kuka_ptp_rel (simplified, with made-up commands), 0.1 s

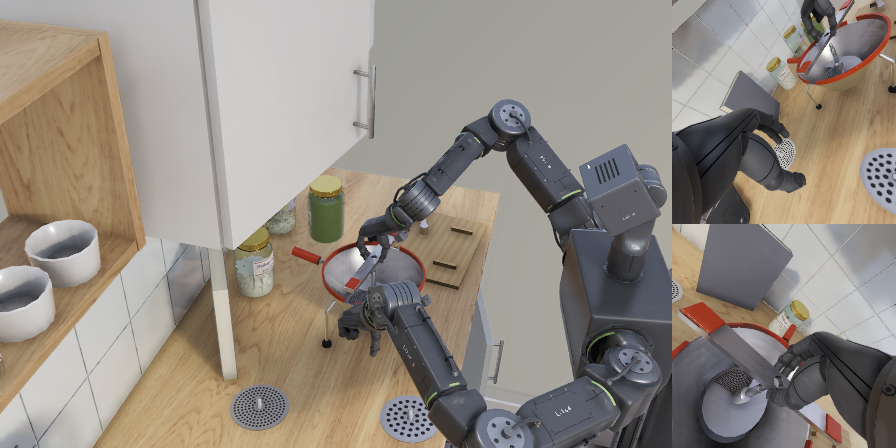R joints -44 138 49 114 78 -68 89, 537 -211 216, 1 -2 -100, 94 -34 2, 21, tips 13 18 105, 21 52 105, 6 51 106, -9 36 47, -18 35 43. L joints 97 45 -79 104 89 -68 16, 533 98 242, 1 0 -100, -71 71 0, 50, tips 13 -8 105, 20 -70 105, 5 -71 105, -9 -34 56, -18 -33 50. Torso joints 866. Base. Camera 458 1158 1268, 10 -81 -58, -99 -12 0

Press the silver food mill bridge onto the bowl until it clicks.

R: GRIP(6.1)
L: GRIP(49.9)
